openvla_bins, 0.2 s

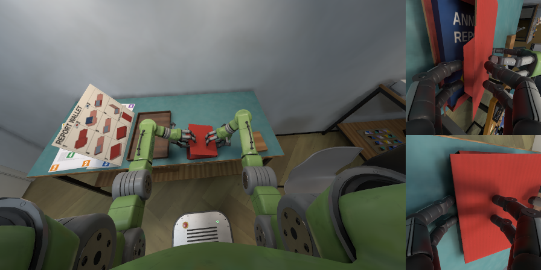R 57 49 828, -56 52 65, -83 -25 -51, 58, tips 19 -37 147, 18 37 147, -18 37 146, -18 -37 146. L -66 36 805, 79 28 54, 60 -51 -61, 32, tips 18 24 146, 18 -24 146, -18 -25 147, -18 25 146. Base. Head -5 55. Camera 742, 0 -57 -82

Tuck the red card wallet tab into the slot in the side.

128 128 128 128 128 128 123 128 128 128 128 128 128 128 128 128 128 128 128 127 129 129 128 128 128 56 128 125 127 128 131 127 128 132 126 128 124 127 128 128 128 128 128
